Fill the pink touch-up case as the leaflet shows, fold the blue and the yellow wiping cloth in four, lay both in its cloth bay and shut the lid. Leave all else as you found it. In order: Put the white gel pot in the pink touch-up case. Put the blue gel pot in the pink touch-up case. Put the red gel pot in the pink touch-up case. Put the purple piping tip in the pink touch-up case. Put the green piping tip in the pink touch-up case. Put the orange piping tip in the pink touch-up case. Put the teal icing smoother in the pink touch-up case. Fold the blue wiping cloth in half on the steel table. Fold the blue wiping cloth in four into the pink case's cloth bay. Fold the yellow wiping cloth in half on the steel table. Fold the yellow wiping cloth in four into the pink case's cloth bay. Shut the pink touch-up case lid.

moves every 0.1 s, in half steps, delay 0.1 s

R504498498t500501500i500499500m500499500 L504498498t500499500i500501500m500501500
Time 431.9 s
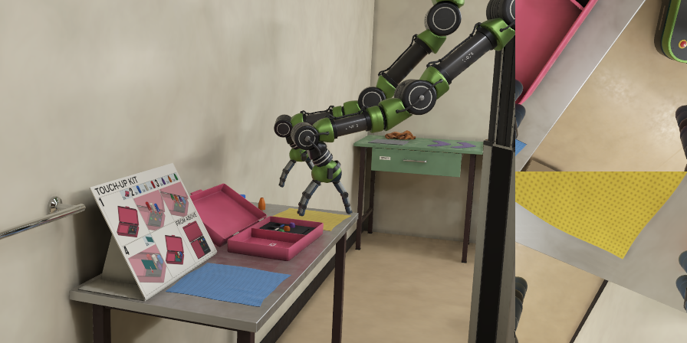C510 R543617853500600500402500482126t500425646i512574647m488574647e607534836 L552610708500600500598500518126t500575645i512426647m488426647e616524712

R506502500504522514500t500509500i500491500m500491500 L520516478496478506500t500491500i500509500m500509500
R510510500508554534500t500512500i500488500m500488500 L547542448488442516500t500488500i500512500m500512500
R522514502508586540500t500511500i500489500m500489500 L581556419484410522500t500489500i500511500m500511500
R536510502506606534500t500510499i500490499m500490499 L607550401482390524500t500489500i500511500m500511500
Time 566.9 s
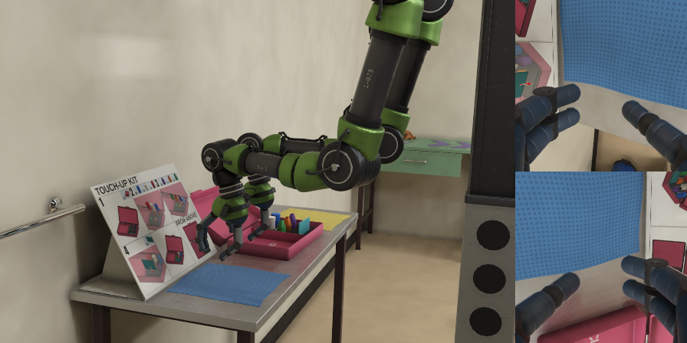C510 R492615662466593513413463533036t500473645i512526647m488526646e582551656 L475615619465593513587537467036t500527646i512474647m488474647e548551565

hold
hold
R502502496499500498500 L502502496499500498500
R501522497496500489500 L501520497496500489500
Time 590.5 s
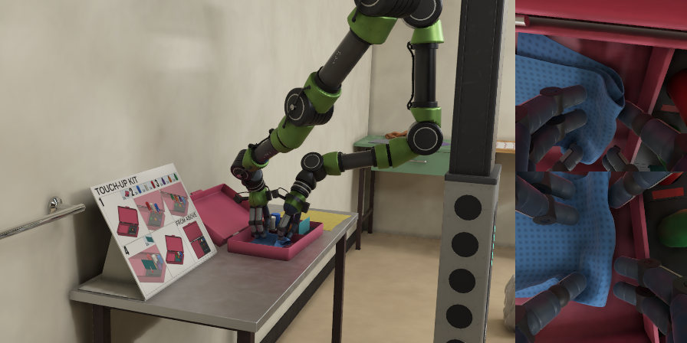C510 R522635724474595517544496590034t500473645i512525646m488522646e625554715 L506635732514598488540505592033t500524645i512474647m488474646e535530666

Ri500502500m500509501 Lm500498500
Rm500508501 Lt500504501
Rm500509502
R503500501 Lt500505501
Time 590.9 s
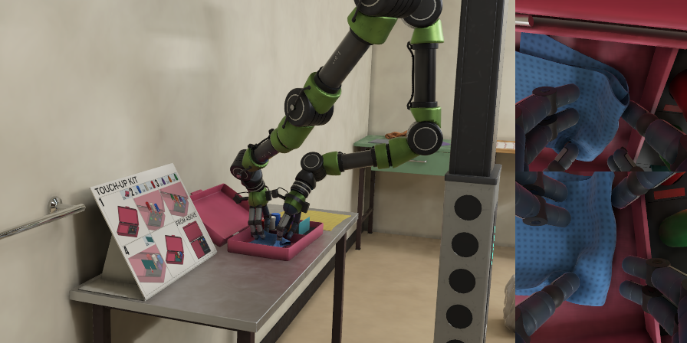C510 R522635724474595517544496590035t500473646i512526646m488523646e625554715 L506635731514598489540505592035t500525645i512473647m488474646e535530665

Rm500510502 Li500501500
R502498503 L503496501
Lt500506501
R504494502m500509501 L503492501
R512476500m500510501 L496472505
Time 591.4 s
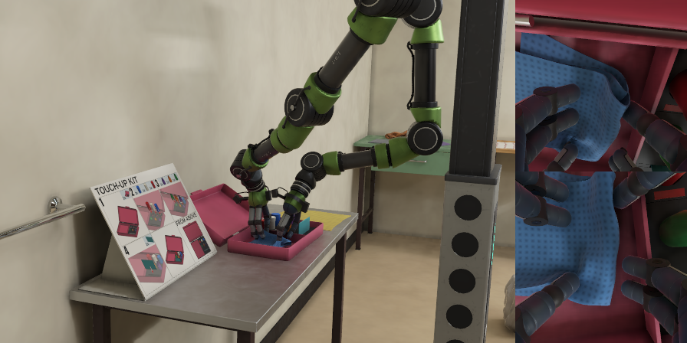C510 R522634724474595517544496590036t500473646i512526646m488525646e625554715 L506635731514598489540505592035t500526645i512474647m488474646e535530665

R520452494 L487448506t500506501
R520432494500498500500 L477428501
R513422494m500499500 L472420490499506503500t500501500
R506440494m500494500 L469430468501530509500t500497499
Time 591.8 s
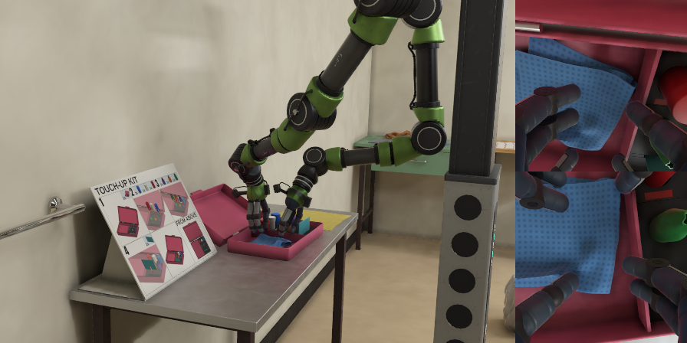C510 R525628724474595517543496590040t500472646i512526646m488534647e630553714 L504628733514598489540505591040t500531646i512474647m488474646e537535661

Rm500493499 L469446446501558516500t500496499
L468464426502580521500
R501492497502494499500 L469476413501592523500
R494488502509472496500 L469482403502596525500
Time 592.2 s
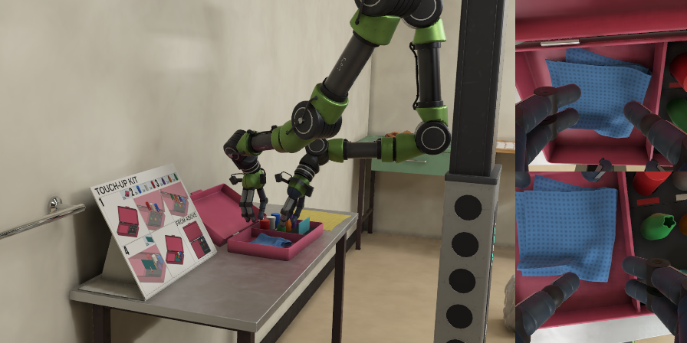C510 R525622724474595517543496590037t500472646i512526646m488527647e631553714 L498619725502599487564508576037t500528645i512474647m488474646e540539654

R486482504517444493500m500499500 L472486399502598525500
R477480508525422491500 L470488396502598525500
R468482509528412489500 L470488396500598526500
R461484514528408489500 L470488396500598526500
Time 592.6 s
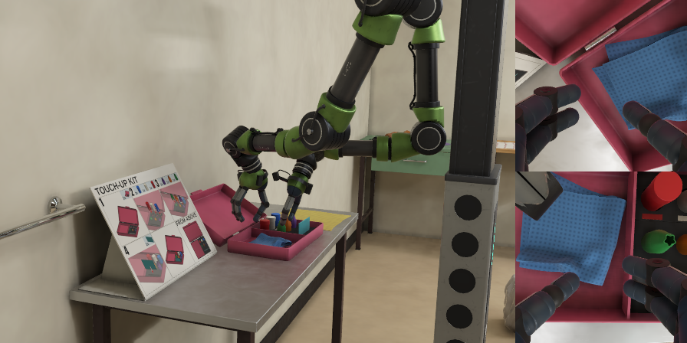C510 R522619724472594518516487598036t500472646i512526646m488526646e624554715 L493617710483598493592519535036t500527645i512474647m488474646e546546644

R457486514529406486500 L470488396500600526500
R453486516529406486500 L470490396500600526500
R453488516529406486500 L472490399499594524500
R453488516529406486500 L481492424499570517500
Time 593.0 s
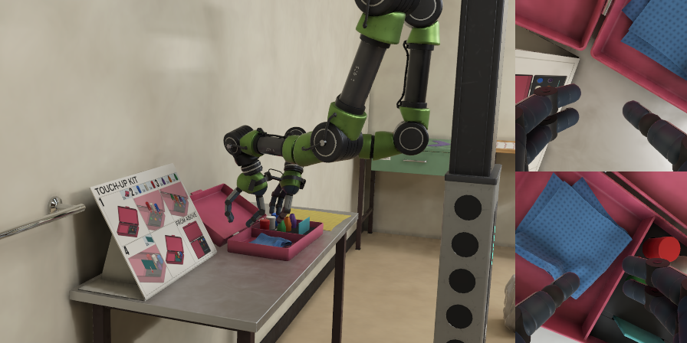C510 R515618727469593518466472590036t500472646i512526646m488526646e610554718 L488615694469595508594532485036t500527645i512474647m488474646e553550633

R453488516529408486500
R453488516529408486500 L497498481499518506500
R455488515527412487500
R467490512519434490500
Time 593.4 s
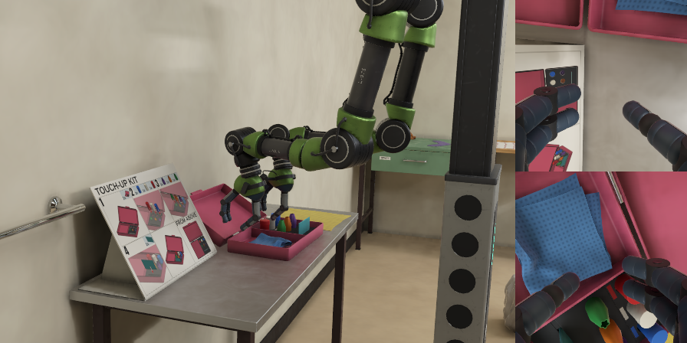C510 R508616729467593516427464558036t500472646i512526646m488526646e598552719 L486615687466593515585537464036t500527645i512474647m488474646e556552629

hold
hold
hold
hold
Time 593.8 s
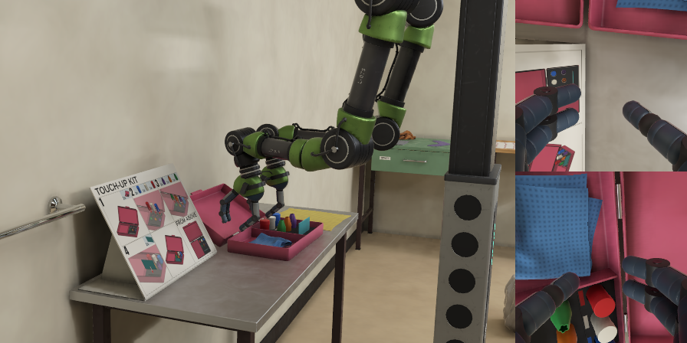C510 R504615731466593515415463537036t500472646i512526646m488526646e594551719 L486615687466593515585538463036t500527645i512474647m488474646e556552629

hold
hold
B500496500
B500488500
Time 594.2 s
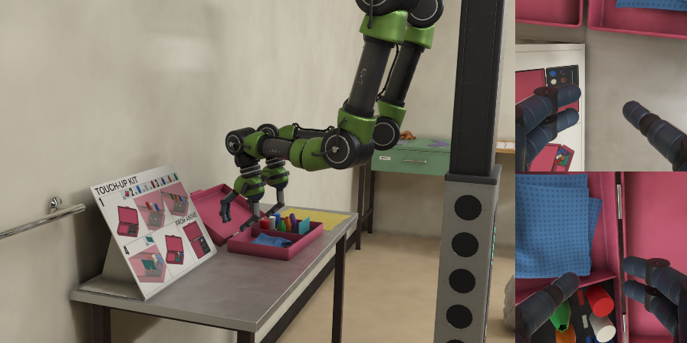C510 R504615731466593515415463537036t500472646i512526646m488526646e594551719 L486615687466593515585538463036t500527645i512474647m488474646e556552630

B499479499
B498471499
B498463499
B498456499
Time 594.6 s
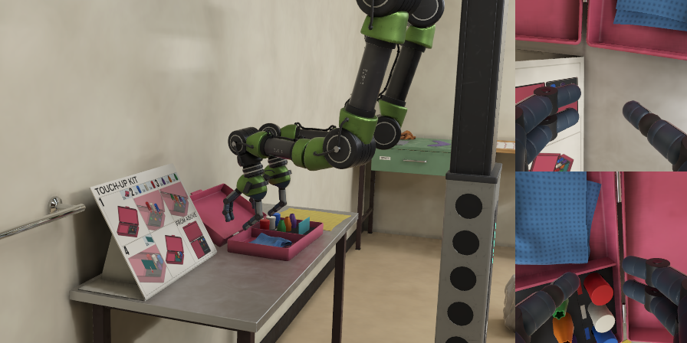C510 R508615739467593515415463537036t500472646i512526646m488526646e599551730 L490615695466593515585538463036t500527645i512474647m488474646e561552640

B498450498
B498444498
B498439498
B497435498
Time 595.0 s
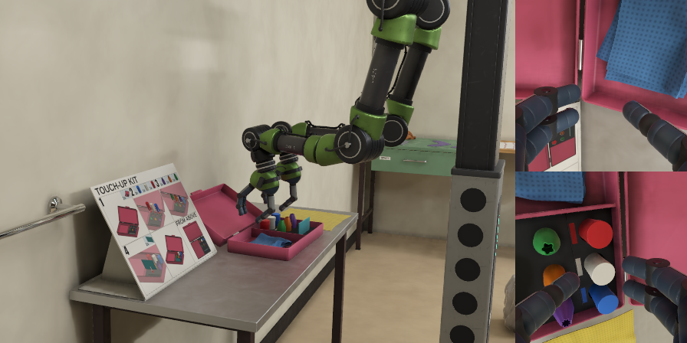C510 R518615759467593515415463538036t500472646i512526646m488526646e610551750 L499615716466593515585538463036t500527645i512474647m488474646e571552661

B497433497
B497431497
B497431498
B497431498
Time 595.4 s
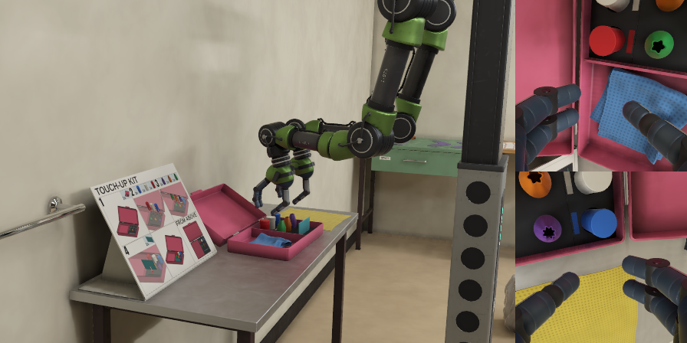C510 R532615786467593515415463538036t500472646i512526646m488526646e623551776 L512615742466593516585538462036t500527645i512474647m488474646e584552687

B497433498
B497436498
B498440498
B498445498
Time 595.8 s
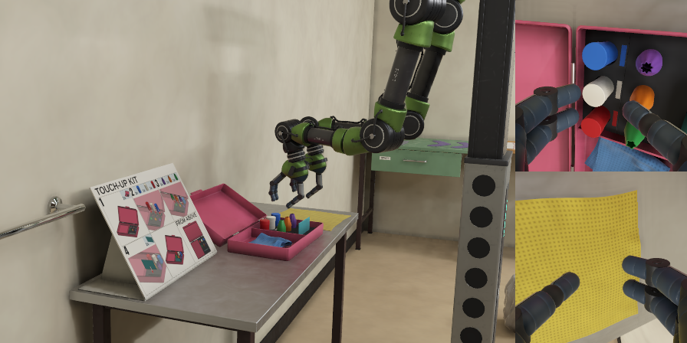C510 R545615811467593515415463539036t500472646i512526646m488526646e635551801 L525615768466593515584538462036t500527645i512474647m488474646e596552712

B498450498
B498457499
B499464499
B499472499
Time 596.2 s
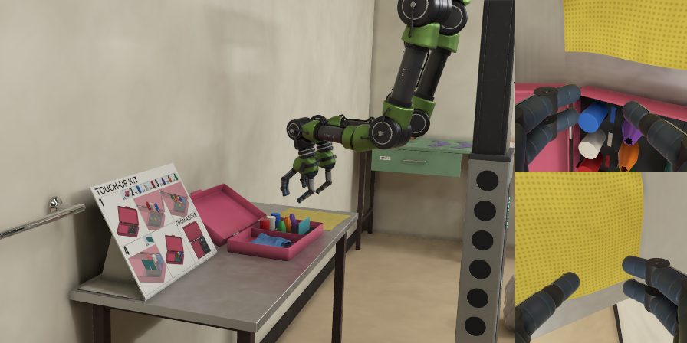C510 R554615830467593515416463539036t500472646i512526646m488526646e644551817 L534615787466593516584538461036t500527645i512474647m488474646e604552729

B499480499
B499489500
hold
hold
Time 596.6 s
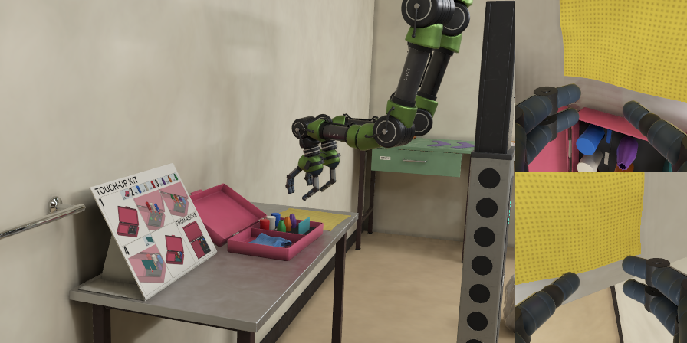C510 R558615837467593515416463539036t500472646i512526646m488526646e647551822 L538615794466593516584538461036t500527645i512474647m488474646e607552734

hold
hold
hold
hold
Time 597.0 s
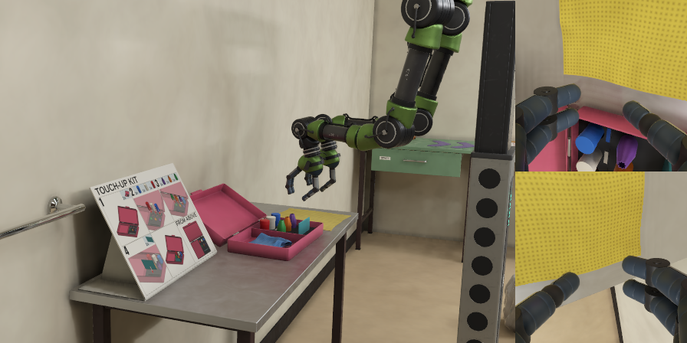C510 R557615836467593516416463539036t500472646i512526646m488526646e647551822 L537615792466593516584538461036t500527645i512474647m488474646e606552733

R503522505495500489500 L503520505495500489500
R503544508488500476500 L503544508488500476500
R502562510483500465500 L502564510483500465500
R502570513483500461500 L501572512481500462500
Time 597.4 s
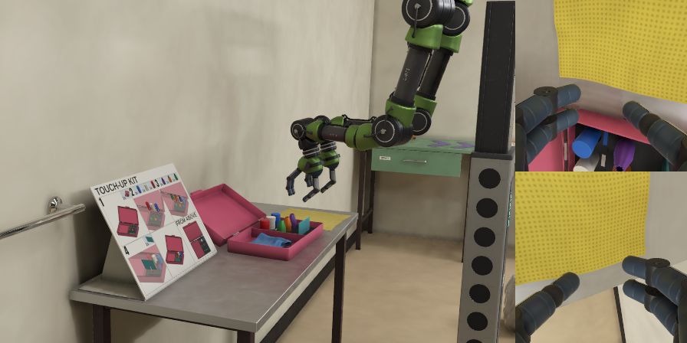C510 R558619837473595513413470540036t500472646i512526646m488526646e640550824 L538619794472595513586531460036t500527645i512474647m488474646e601550738

R502572513481500459500 L502574513481500459500
R504570512481500462500 L505572514483500461500
R506570508484500470500 L507568510487500470500
R508566504489500481500 L508566504491500480500
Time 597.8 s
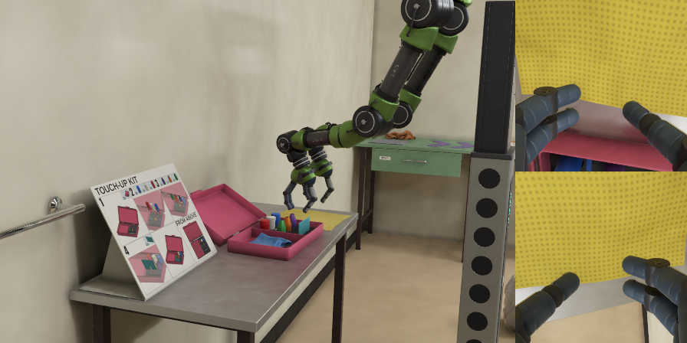C510 R558631839494600503409493542036t500472646i512526646m488526646e623541829 L538631796493600503591508458036t500527645i512474647m488474646e586541750

R508556501495500489500 L509554499
R509540499 L507540495
R506522498 L507522495
hold
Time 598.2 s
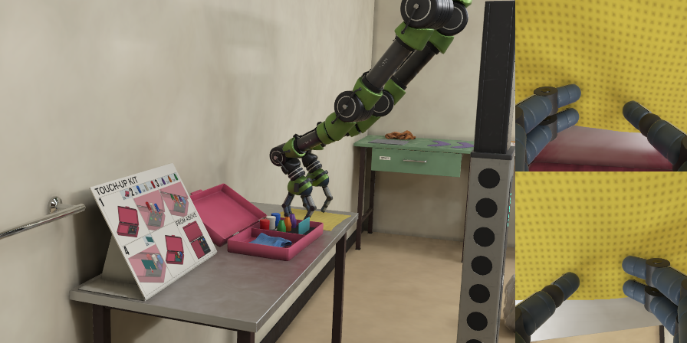C510 R558640839500600500409501542036t500472646i512526646m488526646e611533832 L539640796499600500591501458036t500527645i512474647m488474646e576532758

hold
Li500499500
Ri500500501m500501501 Lt500500501
hold
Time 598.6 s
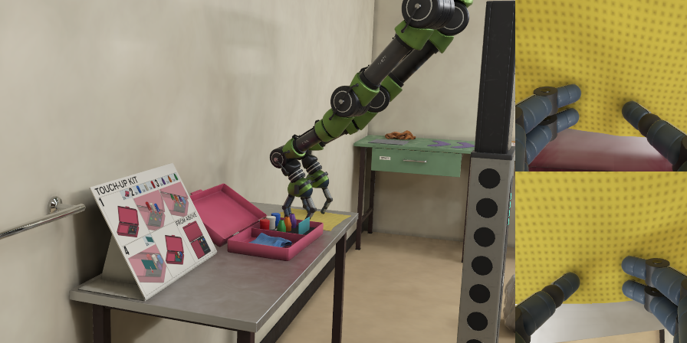C510 R558640839500600500409500542036t500473646i512526646m488525646e609531832 L539640796499600501591501458036t500527645i512474647m488474646e575531759

Rt500504500i500497501m500497501 Lt500497501i500504500m500504500
R508502497499500498500t500505500i500496501m500496501 Lt500496500i500505500
R508500497t500505500i500496501 L503504498t500495500m500504500
Rt500505500i500495500m500496500 Lt500495500i500505500m500504500
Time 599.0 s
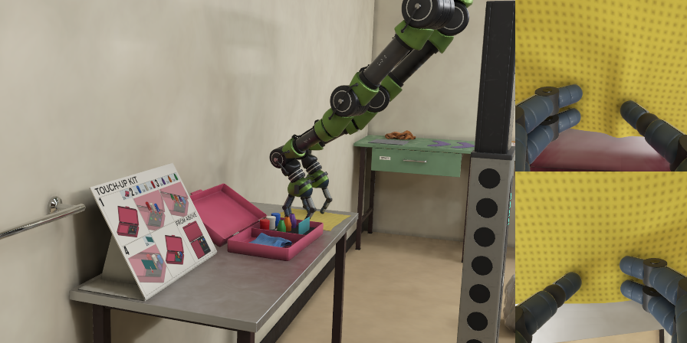C510 R558640839500600500409500542029t500476646i512523647m488522646e609531832 L539640796500600500591500458030t500524645i512477647m488477646e575530760

Rt500505500i500495500m500495500 Lt500496500i500505500m500504500
Rt500505500i500495500 Lt500496500i500505500m500504500
Rt500505500i500495500m500496500 Lt500496500i500504500m500504500
Rt500505500i500496501m500496501 Li500504501m500504501
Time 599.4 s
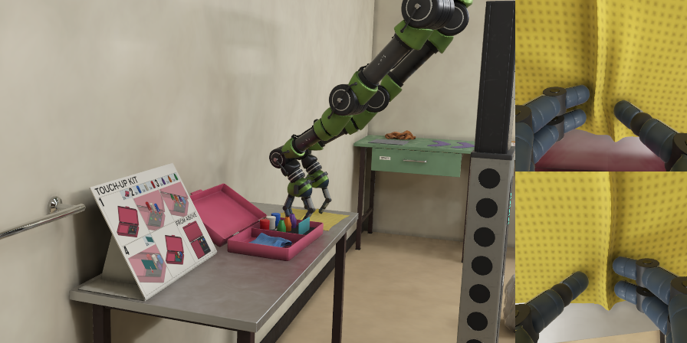C510 R558640839500600500409501542018t500482646i512517646m488517646e609532832 L539640796500600500591501458019t500518645i512483646m488481646e574530760

Rt500505500i500496501 Lt500497501i500504501
Rt500505500i500496501m500496501 Lt500497501i500504501m500504501
Rt500505500i500495500m500496500 Lt500497501i500505500m500504500
Rt500505500i500495500m500495500 Lt500496500i500505500m500505500
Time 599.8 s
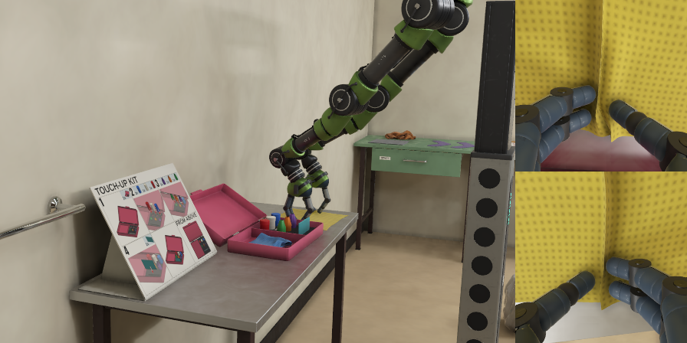C510 R558640839500600500409501542007t500487646i512512647m488512646e609531832 L538640797499600501591501458010t500514645i512488647m488486647e574530760

Rt500506500i500495500m500495500 Lt500496500i500505500m500505500
Rt500506500i500495500 Lt500496500i500505500m500504500
Rt500506499i500495500m500495500 Li500505500m500504500
Rt500502499i500494499m500495500 L505504494t500496500i500505500m500505500
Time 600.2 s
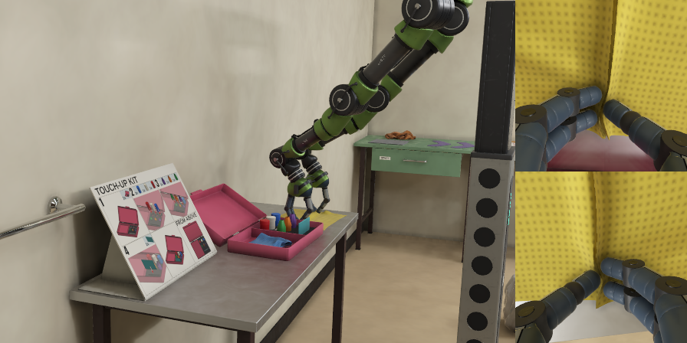C510 R559640839501600499409501542000t500491647i512508647m488508647e609531832 L539640797499600501591501458001t500510645i512492647m488491646e574530760

Ri500498499m500494500 Lt500501500i500501500
Rm500494499 Lm500506500
Rt500508497i500495498m500496498 Lm500506500
Rt500517491i500487494m500489494 Li500502499m500501499
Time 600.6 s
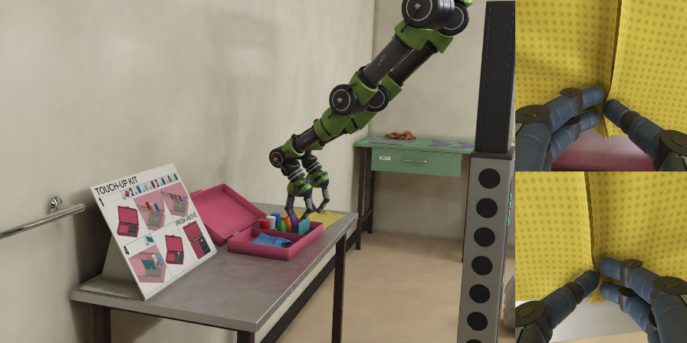C510 R558640839501600499409501542000t500490647i512508647m488505647e609531832 L538640797499600501591501458001t500511645i512493647m488494647e574530760

Rt500526485i500480490m500483490 Lt500490496i500509496m500507496
Rt500528483i500478489m500480489 Lt500481490i500516492m500513492
Lt500475486i500521489m500519490
Rt500526485
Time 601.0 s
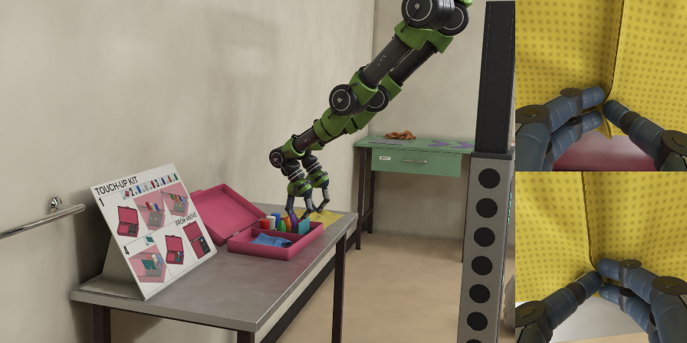C510 R558640839501600499409501542000t500493645i512506646m488504646e609531832 L538640797499600501591501458000t500509644i512494646m488496646e574530760

R504498499501500502500 L504500495500500503500i500520490
R501486502505500507500 L502486496503500508500
R500472503506500513500 L499472496505500514500
R498460504509500516500 L498460497508500519500
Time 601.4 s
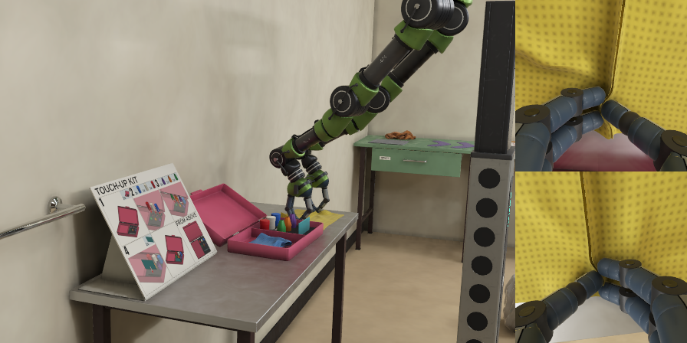C510 R558639839499600500409499542000t500493645i512506646m488504646e614536831 L538640797497600501591503458000t500509644i512495646m488496646e580535756

R498452504509500520500 L496450498509500520500
R495440506513500525500 L493438500513500525500
R487424509516500533500 L485422506516500533500
R476410514518500536500t500525485 L474408511516500537500
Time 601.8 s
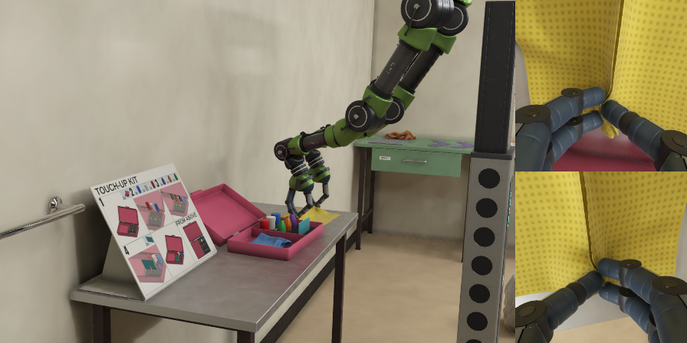C510 R556632840488599505410487542000t500493645i512506646m488504646e628544828 L537632797486599507590515459000t500509644i512495646m488496646e591544747

R467400518518500536500 L464400515516500537500
R457398522517500532500 L455396516516500533500
R452398526516500530500 L450398520514500531500
R468420517514500527500 L465420512512500528500
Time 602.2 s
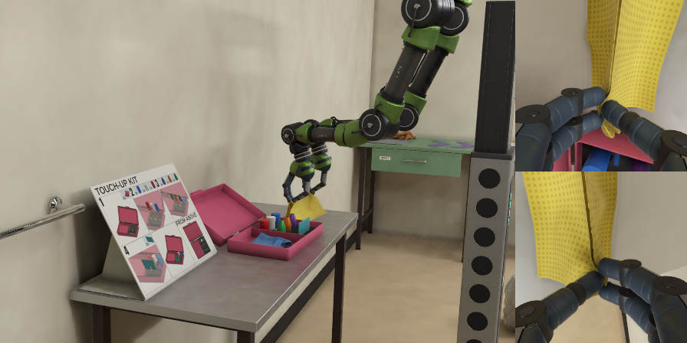C510 R550617843470595513414467540000t500493645i512506646m488504646e636548826 L531617800468594515585535461000t500509644i512495646m488496646e598548741

R492448506513500525500 L491448501511500526500
R526490489510500522500 L526490485510500522500
R558524474509500516500 L555524471507500517500
R574550466506500513500 L574550463506500513500
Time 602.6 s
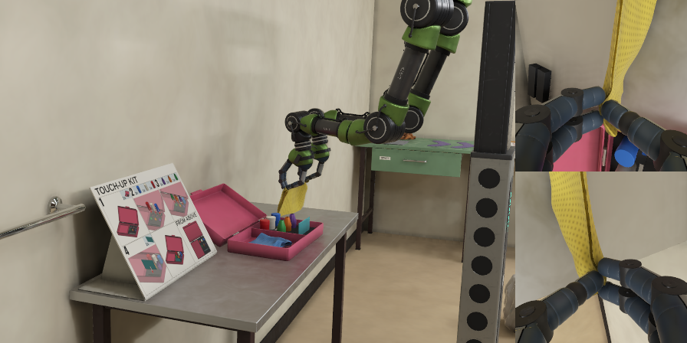C510 R548610844458589519419454537000t500493645i512506646m488504646e645551824 L529610801457588520580548463000t500509644i512495646m488496646e604551736

R580562464505500511500 L579562460505500511500
R580568464504500509500 L577568461504500509500
R578572465504500509500 L576572462504500509500
R578572465504500509500 L576572462503500508500
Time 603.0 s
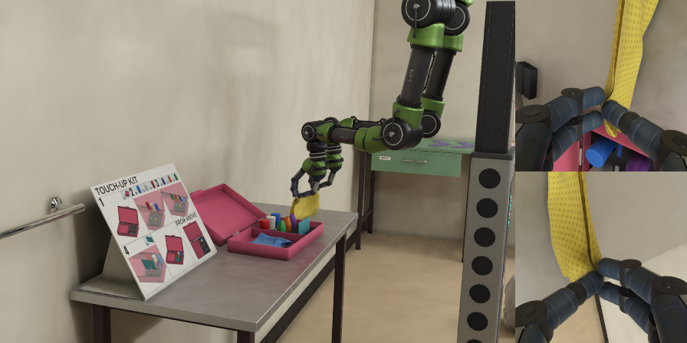C510 R560619838453586521422449536000t500493645i512506646m488504646e659554821 L540619796451584523577554464000t500509644i512495646m488496646e615553727

R578572465504500509500 L577572461503500508500
R580568464 L577566461503500508500
R578562465503500505500 L577562461
R575552467 L573552461502500503500
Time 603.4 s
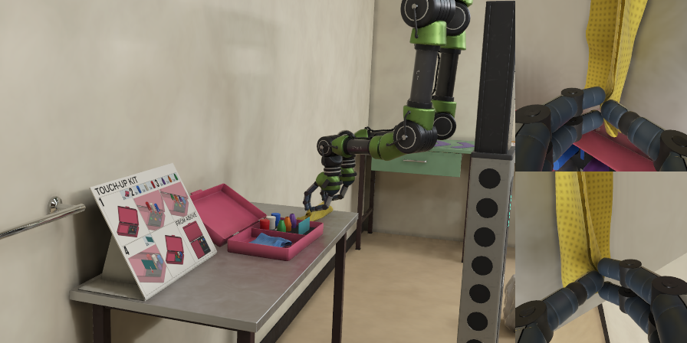C510 R571630833450583523424445535000t500493645i512506646m488504646e671554819 L551630791448582524574557465000t500509644i512495646m488495646e623554719

R570542468 L570542464
R567530470 L564530465
R564520473 L560520468
R550512480 L546512475
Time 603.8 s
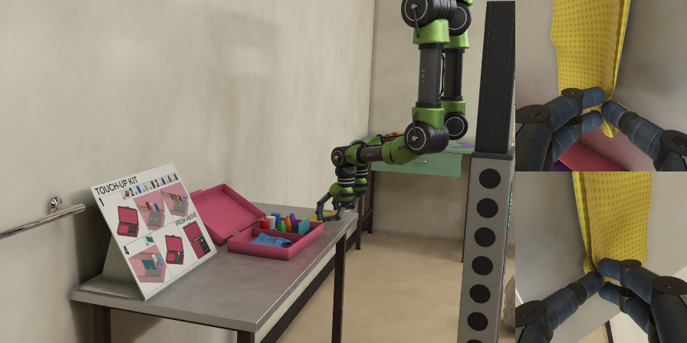C510 R581636829449583524425444535000t500493645i512506646m488504646e679554819 L561636786447581524574558466000t500509644i512495646m488495646e628554712

R532506487 L532506483
hold
hold
hold
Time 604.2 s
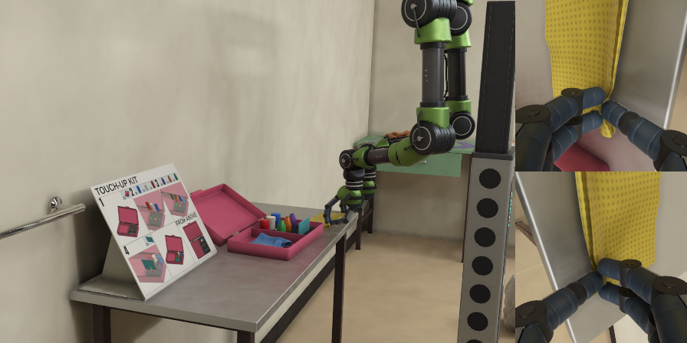C510 R586637826449583523425444535000t500493645i512506646m488504646e683553819 L566637784447581525574558466000t500509644i512495646m488495646e630553709

hold
Lt500478488
Rt500516490i500488493m500490493 Lt500486492i500511494m500510494
Rt500497498i500505498m500507499 Lt500503499i500494499m500493499
Rt500482501i500519500m500514500 Lt500517502i500481501m500480501
